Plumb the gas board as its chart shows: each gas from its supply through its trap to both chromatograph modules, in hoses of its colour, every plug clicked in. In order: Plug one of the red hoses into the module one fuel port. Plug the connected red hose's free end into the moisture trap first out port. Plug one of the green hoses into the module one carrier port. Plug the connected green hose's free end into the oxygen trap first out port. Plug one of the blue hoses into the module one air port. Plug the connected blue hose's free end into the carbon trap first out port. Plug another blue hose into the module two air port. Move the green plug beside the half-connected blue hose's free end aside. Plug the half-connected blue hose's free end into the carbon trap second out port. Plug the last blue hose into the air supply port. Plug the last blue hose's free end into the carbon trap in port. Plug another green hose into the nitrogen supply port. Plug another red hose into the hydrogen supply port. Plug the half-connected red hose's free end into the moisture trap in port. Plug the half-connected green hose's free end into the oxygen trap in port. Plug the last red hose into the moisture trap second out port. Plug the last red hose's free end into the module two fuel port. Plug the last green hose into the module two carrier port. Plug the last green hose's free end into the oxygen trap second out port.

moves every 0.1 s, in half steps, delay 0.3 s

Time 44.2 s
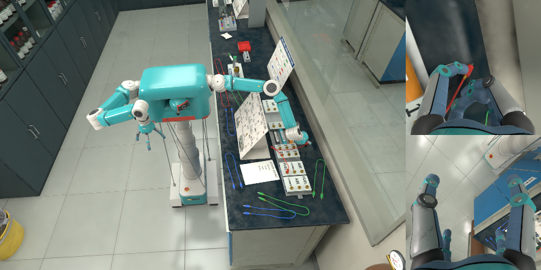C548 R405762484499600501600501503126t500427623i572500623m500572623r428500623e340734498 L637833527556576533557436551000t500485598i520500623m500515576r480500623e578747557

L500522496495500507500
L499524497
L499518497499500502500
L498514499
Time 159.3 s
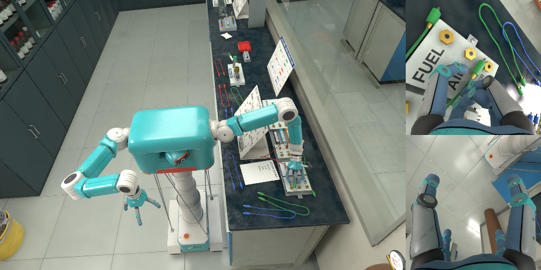C548 R411762382499600501600501505126t500427623i572500623m500572623r428500623e345734395 L603834453493577437491436423000t500483597i521500623m500516571r480500623e581726487

Li491500499r512500497
Li492500498r510500497
Li491500496r510500495
Li489500494r509500494
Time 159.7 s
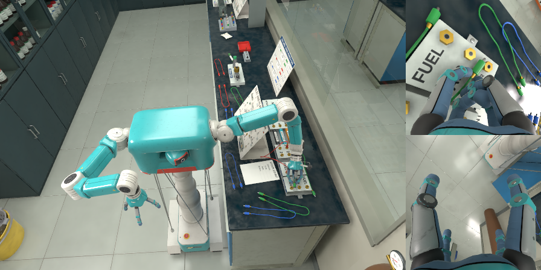C548 R411762382499600501600501505126t500427623i572500623m500572623r428500623e345734395 L603834453493577437491436424000t500483597i509500624m500517571r492500624e581725487

Li489500493r507500494
Lr505500495
hold
L500498500i490500493r508500494
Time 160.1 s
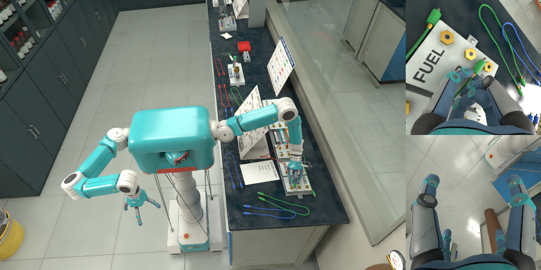C548 R411762382499600501600501505126t500427623i572500623m500572623r428500623e345734395 L603834453493577437491436424000t500484597i508500624m500516571r493500624e581725487

Lr510500494
hold
hold
hold
